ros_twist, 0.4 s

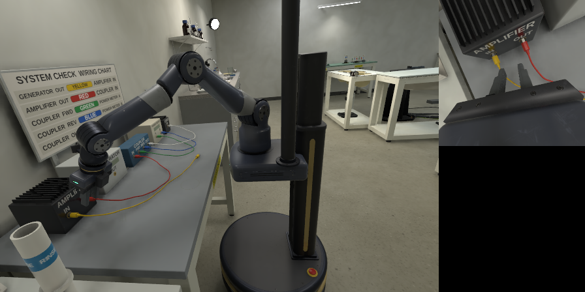R 582 424 85, 45 -6 -89, -14 -99 0, 28. Base. Camera 80 922 444, 15 -91 -38, -99 -11 -10

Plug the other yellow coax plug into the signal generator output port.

twist: {linear: {x: -0.137, y: -0.243, z: 0.022}, angular: {x: 0.01, y: -0.01, z: -0.98}}
gripper: {position: 0.028}
cmd_vel: {linear: {x: 0.000, y: 0.000}, angular: {z: 0.000}}
